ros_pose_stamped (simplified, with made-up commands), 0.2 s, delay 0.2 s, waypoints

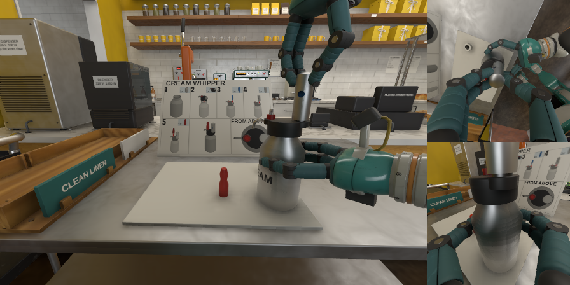R 522 46 103, 46 87 -15, 88 -47 0, 72, tips 0 -47 145, 12 42 146, -12 42 146. L 517 26 245, 1 0 -100, -76 -66 0, 15, tips 0 15 144, 12 -16 146, -12 -17 146. Base. Head 25 17. Camera 192 39 224, 87 40 -29, 42 -91 0
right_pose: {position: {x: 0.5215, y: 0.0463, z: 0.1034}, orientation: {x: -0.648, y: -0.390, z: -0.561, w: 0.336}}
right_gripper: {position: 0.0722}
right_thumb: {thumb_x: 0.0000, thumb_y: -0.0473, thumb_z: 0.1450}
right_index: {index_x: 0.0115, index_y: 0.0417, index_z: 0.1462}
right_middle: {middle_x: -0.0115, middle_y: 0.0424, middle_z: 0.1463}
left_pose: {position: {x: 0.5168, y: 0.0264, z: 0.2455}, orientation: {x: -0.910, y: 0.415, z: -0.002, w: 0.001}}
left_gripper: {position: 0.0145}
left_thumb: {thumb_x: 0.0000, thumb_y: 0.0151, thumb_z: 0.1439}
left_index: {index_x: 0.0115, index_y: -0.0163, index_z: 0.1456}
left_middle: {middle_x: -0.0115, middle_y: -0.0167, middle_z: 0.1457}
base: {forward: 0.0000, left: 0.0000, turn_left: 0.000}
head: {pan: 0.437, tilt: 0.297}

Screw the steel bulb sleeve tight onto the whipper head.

right_pose: {position: {x: 0.5215, y: 0.0469, z: 0.1032}, orientation: {x: -0.648, y: -0.392, z: -0.561, w: 0.334}}
right_gripper: {position: 0.0579}
right_thumb: {thumb_x: 0.0000, thumb_y: -0.0065, thumb_z: 0.1349}
right_index: {index_x: 0.0115, index_y: 0.0096, index_z: 0.1393}
right_middle: {middle_x: -0.0115, middle_y: 0.0103, middle_z: 0.1394}
left_pose: {position: {x: 0.5164, y: 0.0278, z: 0.2456}, orientation: {x: -0.656, y: 0.754, z: -0.002, w: 0.004}}
left_gripper: {position: 0.0010}
left_thumb: {thumb_x: 0.0000, thumb_y: -0.0147, thumb_z: 0.1260}
left_index: {index_x: 0.0115, index_y: 0.0096, index_z: 0.1336}
left_middle: {middle_x: -0.0115, middle_y: 0.0076, middle_z: 0.1347}
base: {forward: 0.0004, left: -0.0006, turn_left: -0.001}
head: {pan: 0.435, tilt: 0.297}
